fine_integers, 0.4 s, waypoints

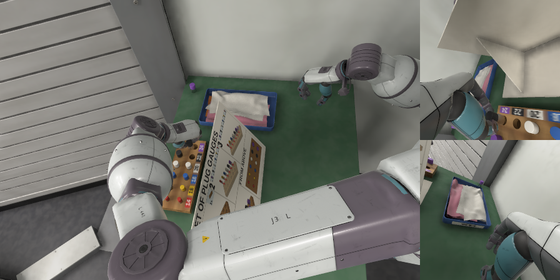R 442 -101 88, 0 -1 -100, 100 9 0, 36, tips 21 29 154, 30 86 154, 6 86 154. L 642 345 101, 29 -10 -95, 23 97 -3, 5, tips 23 -40 153, 25 -75 155, 9 -56 79. Base. Camera 122 564 945, 47 -27 -84, -68 -72 -14
44241,-10101,8781,21199,23124,-136,3644,2150,2940,15360,2967,8626,15449,562,8622,15450,64154,34479,10129,3266,28206,-932,540,2272,-3991,15305,2482,-7522,15515,870,-5620,7874,0,0,0

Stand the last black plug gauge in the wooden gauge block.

44237,-10116,8757,21194,23110,-154,3640,2175,2930,15307,2957,8639,15452,593,8593,15452,62767,36262,7452,3090,28348,-1140,0,2660,-6296,14568,2797,-5193,14659,872,-5623,7864,-3,8,-2
